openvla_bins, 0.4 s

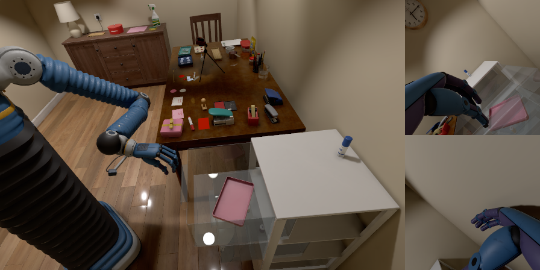R -276 236 230, 86 -30 41, 50 65 -57, 116, tips 15 -27 139, 23 111 142, 6 111 142, -11 111 137. L -128 134 792, 57 64 52, -82 39 42, 25, tips 15 -22 144, 23 -61 142, 6 -61 142, -11 -62 137. Camera 1103, -10 -74 -67

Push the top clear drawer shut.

128 128 128 128 128 128 255 128 128 128 128 128 128 128 128 128 128 128 128 111 176 164 126 128 104 55 128 128 128 128 128 128 128 128 128 128 128 128
